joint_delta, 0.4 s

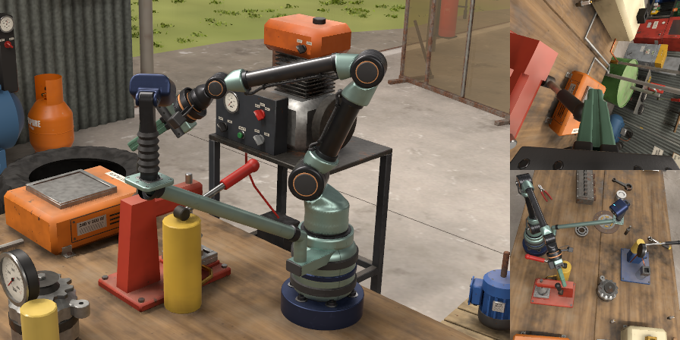R joints -32 -30 135 22 91, 353 219 329, 67 41 -62, 54 30 79, 0. Camera -1040 1214 924, 67 -65 -36, -69 -72 2

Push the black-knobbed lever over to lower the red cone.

R567457581437485500
